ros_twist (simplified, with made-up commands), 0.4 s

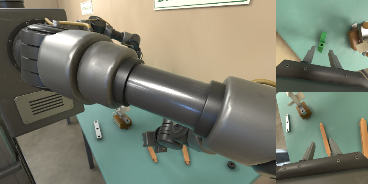R 351 -232 72, 24 64 -73, 87 -47 -13, 47. L 652 239 103, 0 0 -100, -67 74 0, 46. Base. Camera -1 -584 531, 57 70 -43, 77 -64 -2

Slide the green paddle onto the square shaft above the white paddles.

right_twist: {linear: {x: -0.011, y: -0.041, z: -0.018}, angular: {x: 0.05, y: -0.25, z: 0.11}}
right_gripper: {position: 0.047}
left_twist: {linear: {x: 0.000, y: -0.001, z: 0.000}, angular: {x: 0.00, y: 0.00, z: 0.00}}
left_gripper: {position: 0.046}
cmd_vel: {linear: {x: 0.000, y: 0.000}, angular: {z: 0.000}}
